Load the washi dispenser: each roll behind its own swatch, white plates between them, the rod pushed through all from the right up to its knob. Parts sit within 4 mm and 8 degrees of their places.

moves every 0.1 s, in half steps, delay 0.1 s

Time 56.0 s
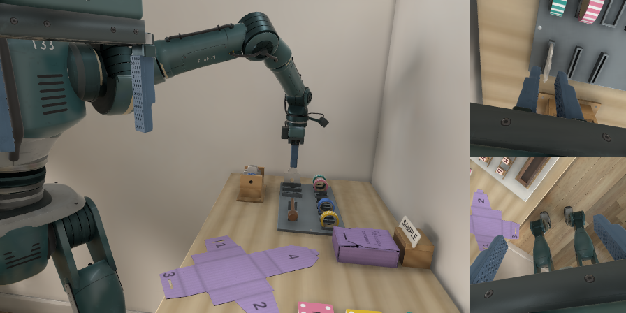C516 R464517320500600500428500431110e395474293 L549579497499600501482501402020e512486444

L500524500
L500516500
hold
hold
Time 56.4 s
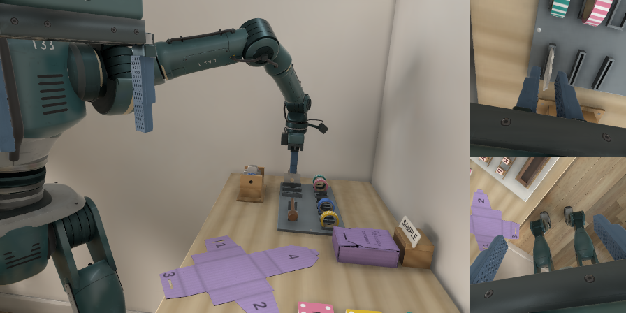C516 R464517320500600500428500431110e395474293 L549583497499600501482501402020e512488445

L500500500
L500500500500498500480
hold
L500500500500500500500
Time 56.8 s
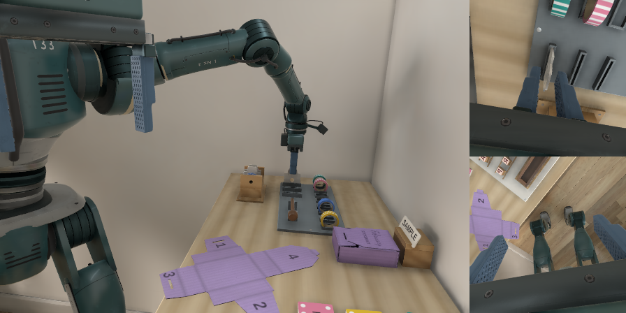C516 R464517320500600500428500431110e395474293 L549583497499600501483501401017e512488445

hold
hold
hold
L500496500
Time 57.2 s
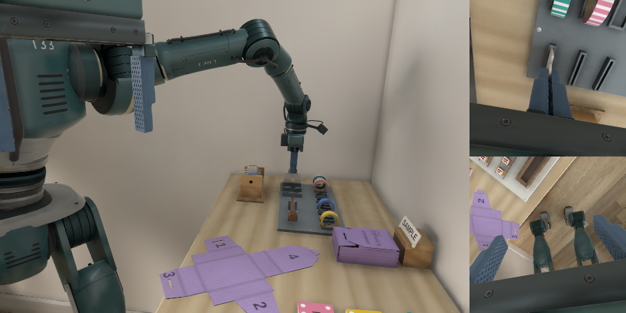C516 R464517320500600500428500431110e395474293 L549583497499600501483501401002e512488445

L500486500
L500470500
L500452500
L496434498e491458487
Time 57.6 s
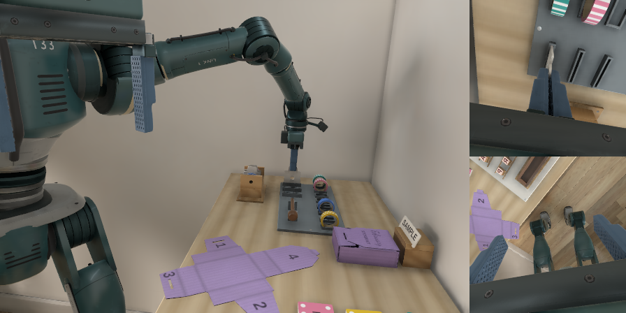C516 R464517320500600500428500431110e395474293 L549580497499600501483501401002e512487444

L485422493
L461432483
L432464470
L412492466
